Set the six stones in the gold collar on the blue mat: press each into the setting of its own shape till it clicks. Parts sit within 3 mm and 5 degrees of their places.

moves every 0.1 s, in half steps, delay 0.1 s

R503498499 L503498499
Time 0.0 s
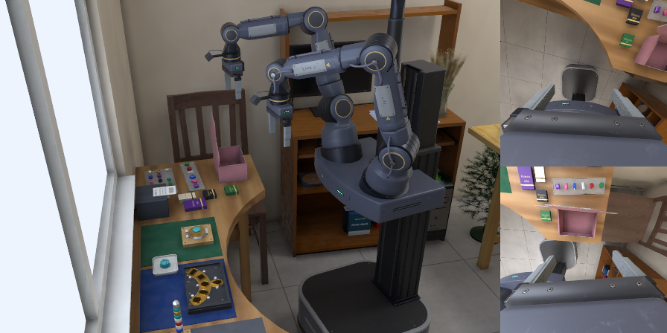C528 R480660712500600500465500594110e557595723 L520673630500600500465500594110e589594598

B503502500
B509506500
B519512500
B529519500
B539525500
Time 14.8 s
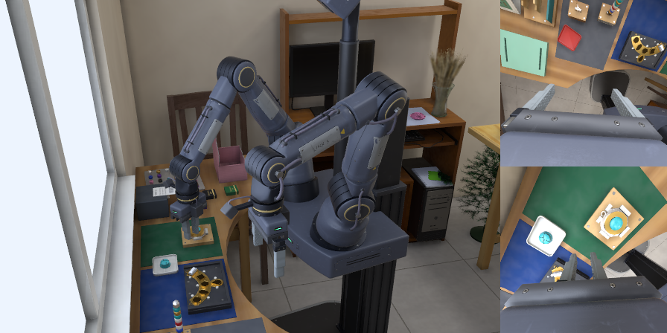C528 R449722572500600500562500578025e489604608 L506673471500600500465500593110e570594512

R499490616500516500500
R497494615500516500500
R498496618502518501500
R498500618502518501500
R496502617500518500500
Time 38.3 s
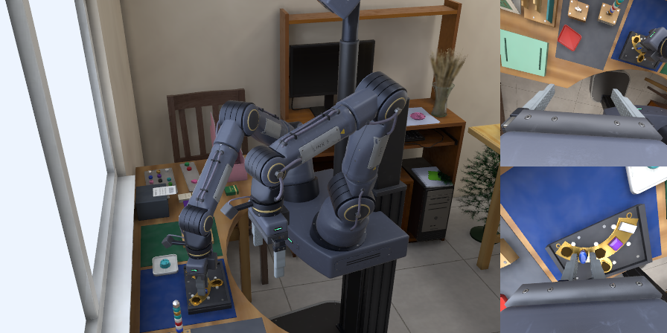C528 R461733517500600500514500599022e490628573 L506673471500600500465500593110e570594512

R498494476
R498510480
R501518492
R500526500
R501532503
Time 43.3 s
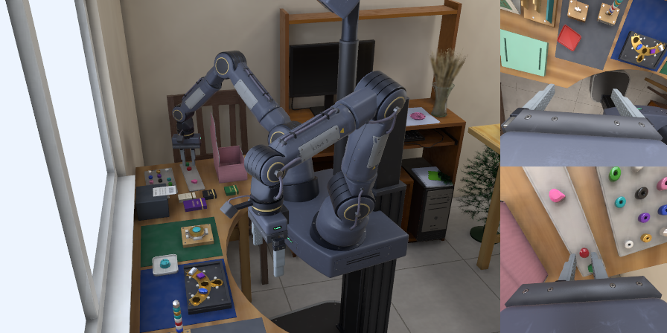C528 R430734707500600500400500503028e480622680 L506672472500600500465500593110e570594512

hold
hold
hold
R501498496
hold
hold
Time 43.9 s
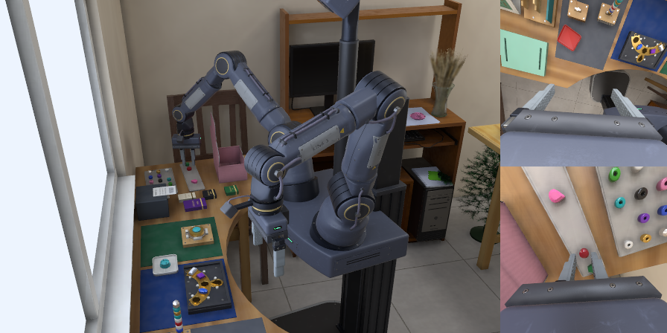C528 R430734707500600500400500503028e480622679 L506672472500600500465500593110e570594512

hold
R502508501
R502516501
R502520501
R502516501
R500508500
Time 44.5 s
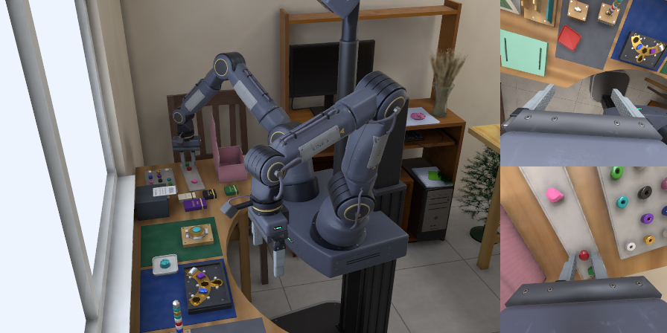C528 R430738707500600500400500503028e479624680 L506672472500600500465500593110e570594512

R501504498
hold
hold
R502498501
R502498501499500502472
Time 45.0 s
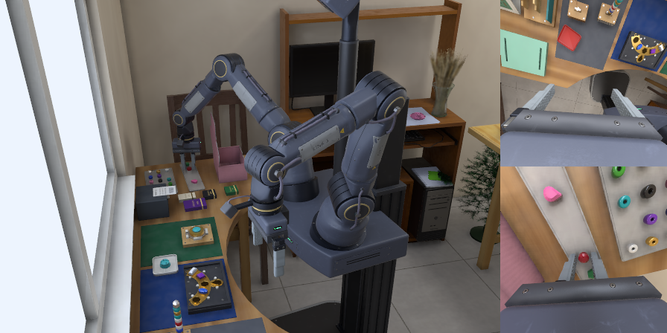C528 R430739707500600500400500503028e479624680 L506672472500600500465500593110e570594512

hold
hold
hold
hold
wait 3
R503478499
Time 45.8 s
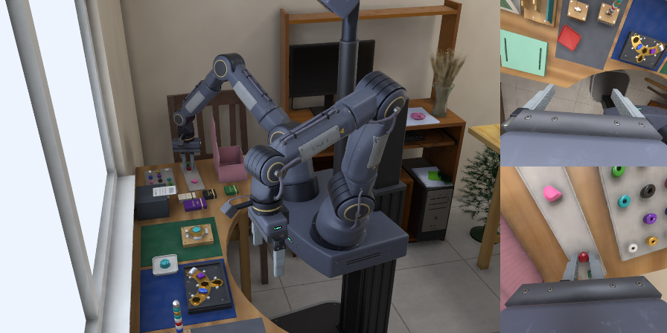C528 R430739707499600500400499503019e479624681 L506672472500600500465500593110e570594512

R504460495
R508450469
R517456438
R521456412
R522460400
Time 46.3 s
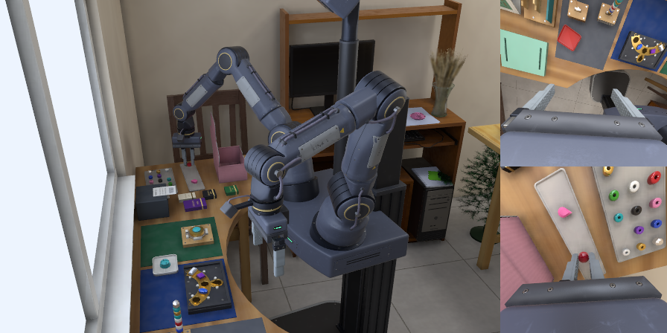C528 R433728696499600500400499503019e485615674 L506672472500600500465500593110e570594512

R523462389
R522466387
R522470387
R520474384499502497500
R520478384
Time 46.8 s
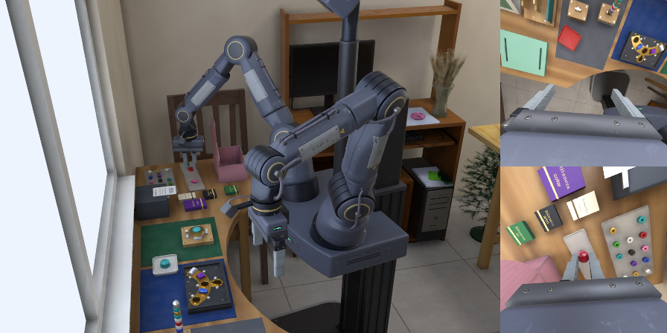C528 R438720668499600500400499504019e492604664 L506672472500600500465500593110e570594512

R518480386
R518484384
R518484384
R518488386
R517488383
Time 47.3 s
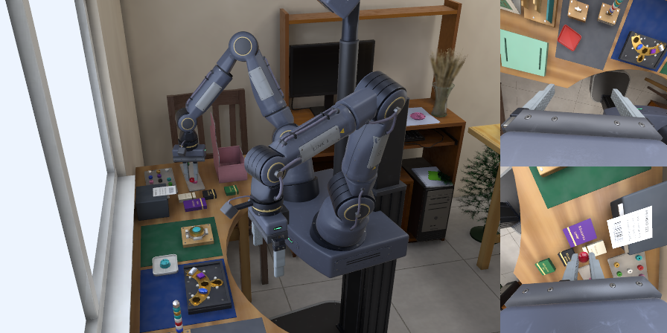C528 R443716638500600500400500504019e493601657 L506673471500600500465500593110e570594512

R517492383500502500500
R517492381
R517494383498504499500
R516496385
R516498385
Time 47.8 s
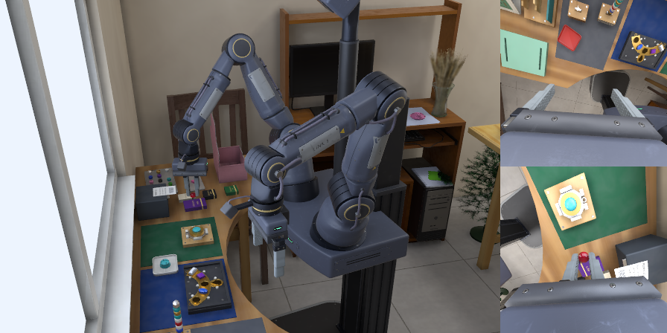C528 R447715608500600500400500506019e487601646 L506673471500600500465500593110e570594512

R515500382499502502500
R515500382
R514502384500502500500
R514504384498502499500
R515508382498504499500
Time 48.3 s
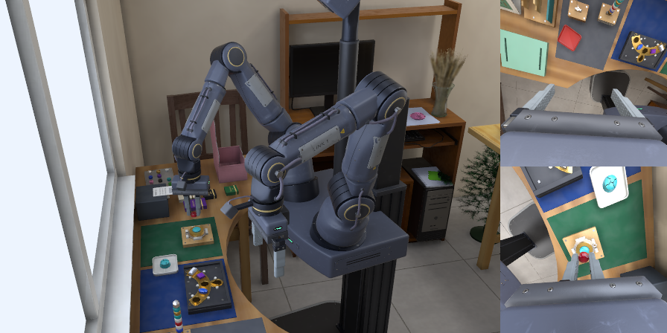C528 R450715578500600500400500508019e480605628 L506673471500600500465500593110e570594512

R514510384
R513510388499502502500
R513512388499502502500
R513514388
R513518388498502499500
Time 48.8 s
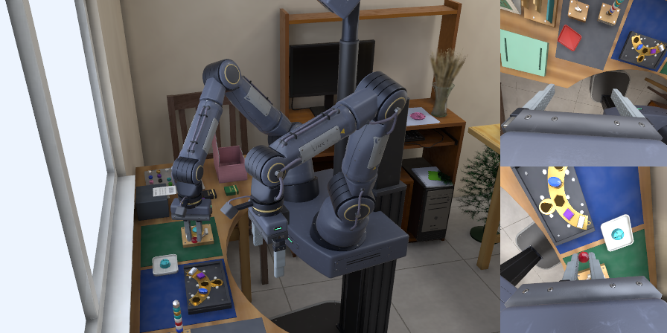C528 R454719548500600501401500510019e477613606 L506673471500600500465500593110e570594512

R513520388
R513526386500502500500
R511530394499502502500
R509532406497502501500
R507530418497502501500
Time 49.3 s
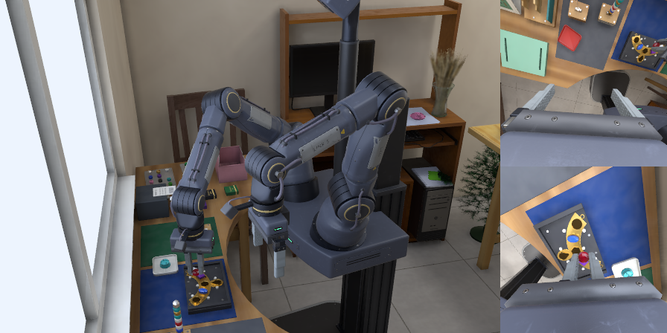C528 R457726519500600501401500512019e478628584 L506673471500600500465500593110e570594512

R506526439
R505520460
R502510482
hold
hold
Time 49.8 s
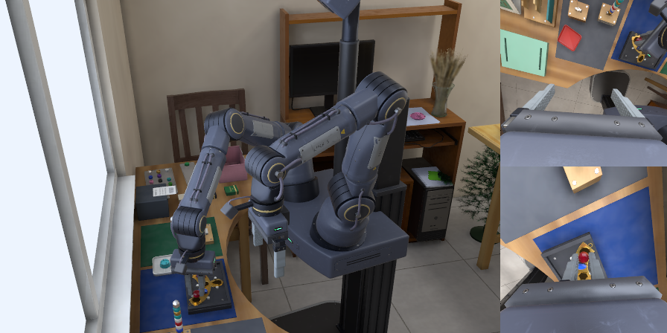C528 R458730509500600500401500513019e479636576 L506673471500600500465500593110e570594512

R501498503
R499500502
R499510502500502500500
R497520503
R499524504
R499518502500500500510
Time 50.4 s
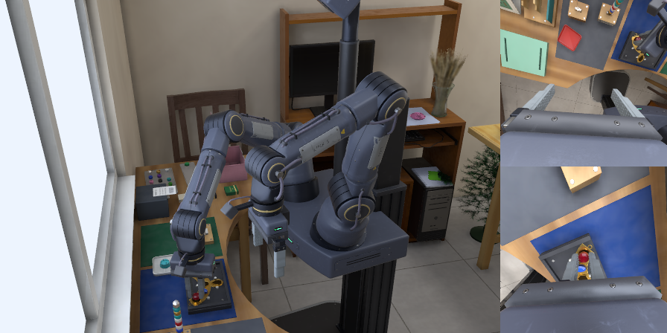C528 R457734509500600500401500513019e479638575 L506673471500600500465500593110e570594512

R501508503500500500508
hold
R501502503
hold
hold
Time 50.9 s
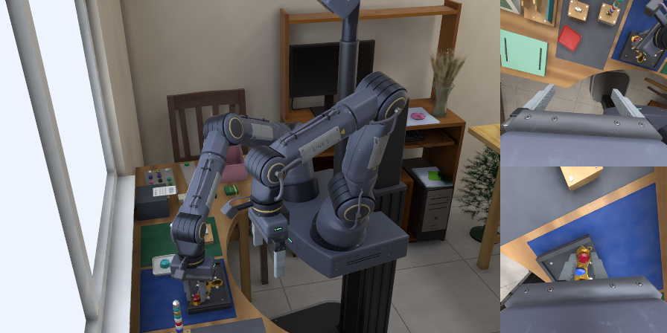C528 R457735509500600500401500513027e478639575 L506673471500600500465500593110e570594512

R501494503
R501482503
R504470501
R517476499
R532494498
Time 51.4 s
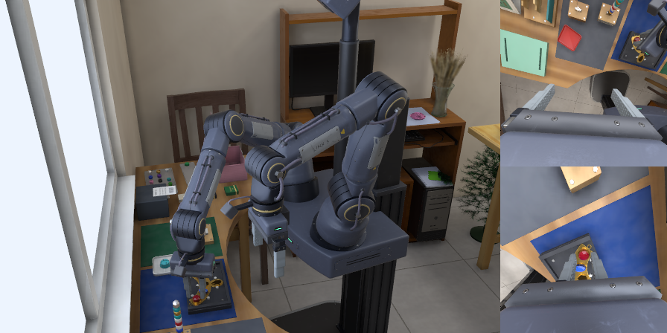C528 R458731509500600500401500513027e479636576 L506673471500600500465500593110e570594512

R528510499
R511518499
R501528503
R501532503
R501534503
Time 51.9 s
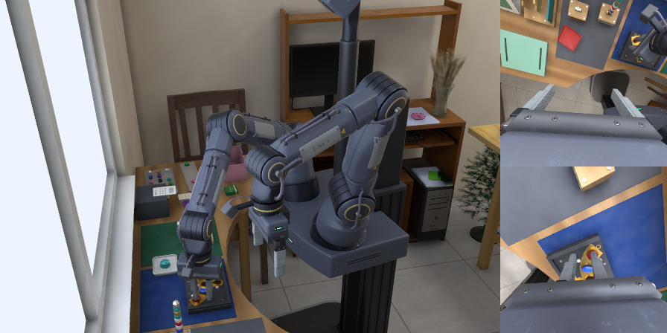C528 R462733509499600500401499514027e481637574 L506672472500600500465500594110e570594512

hold
hold
hold
R501506504
R499482508
R497466535
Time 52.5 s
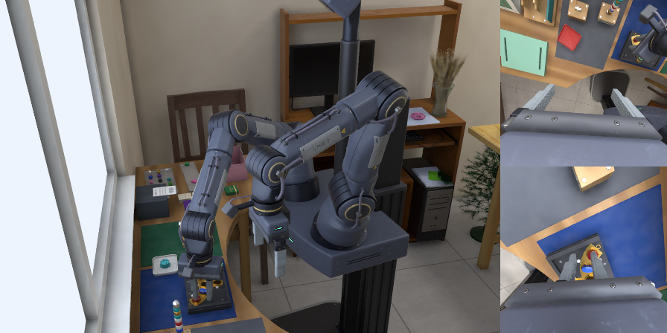C528 R462733509498600501401498514027e481636574 L506673471500600500464500593110e570595512

R494456568
R491460596498498499500
R489462606500496500500
R487468614501494498500
R488472614501494498500
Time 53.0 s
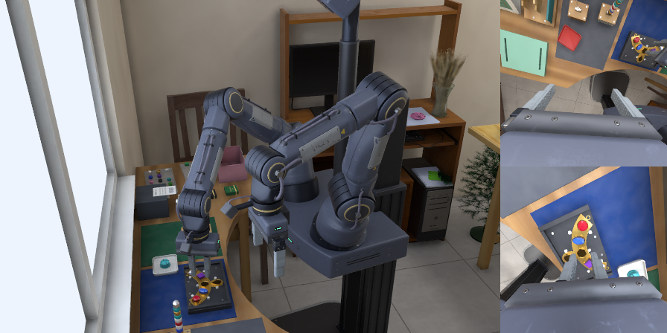C528 R459724528499600500401499512027e478619593 L506673471500600500465500594110e570594512

R488476616
R487476618500496500500
R485480618500494500500
R486484616
R486486616502496501500
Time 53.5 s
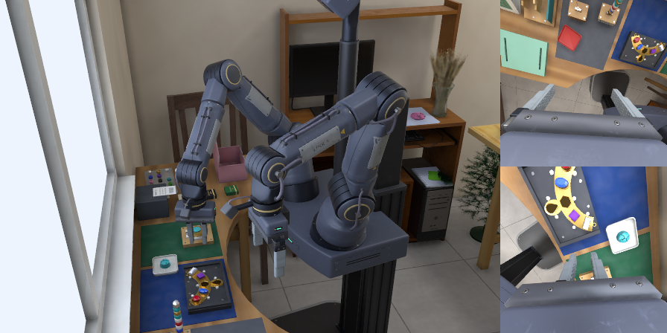C528 R455718558500600499400500507027e478608616 L506673471500600500465500593110e570594512

R485488619502496501500
R485490618501494498500
R485490618501496498500
R485492618500496500500
R486494616
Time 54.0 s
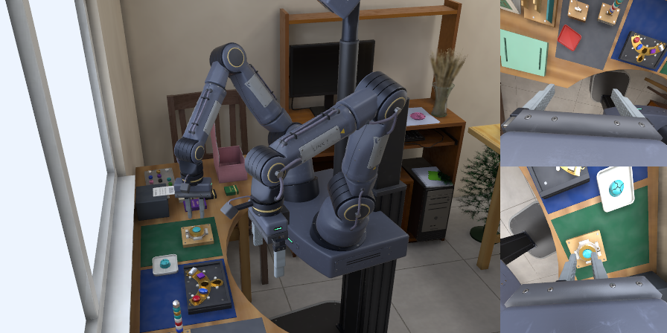C528 R451716588500600500400500503027e483603637 L506673471500600500465500593110e570594512

R485496619502498501500
R485498618502498501500
R485500618
R483500617500498500500
R483500617500496500500
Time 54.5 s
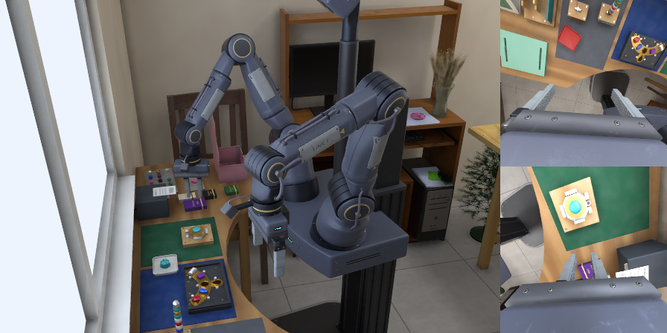C528 R446715618500600500400500501027e491600652 L506673471500600500465500593110e570594512

R483502617
R484504615
R483506619502498501500
R484508615
R482510616500496500500
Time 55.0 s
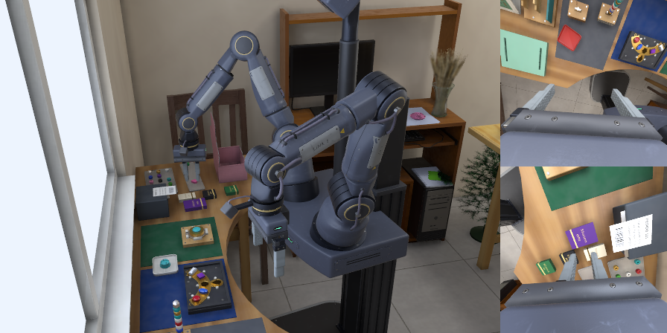C528 R441717648500600500400500499027e494601660 L506673471500600500465500593110e570594512

R481512618
R482514616
R482516616502498501500
R482520614502496501500
R480522614
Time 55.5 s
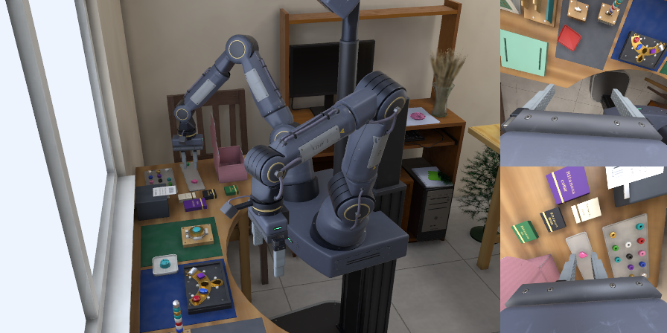C528 R436720678500600500400500497027e490607668 L506673471500600500465500593110e570594512

R481524612
R478530613500498500500
R480534607
R480536597502496501500
R483532581
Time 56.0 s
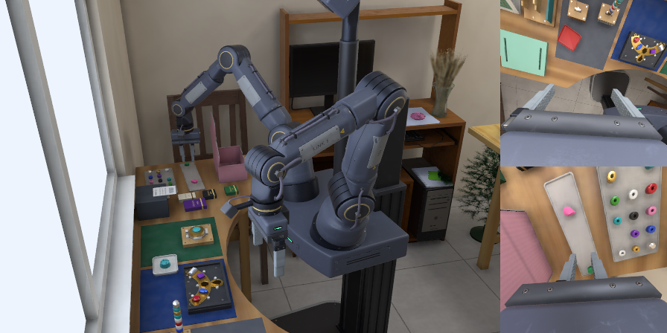C528 R430728706501600500400501495027e482620679 L506672472500600500465500593110e570594512

R486528561
R490520541
R495510520499500502500
hold
hold
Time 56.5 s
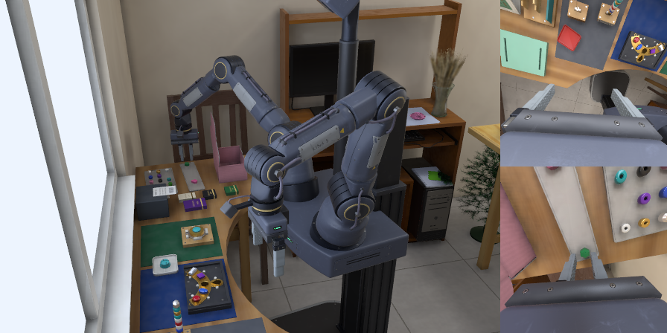C528 R427734718500600500400500494027e479627684 L506672472500600500465500593110e570594512

R501498498
R501500498
R501510498
R499520497
R499522497
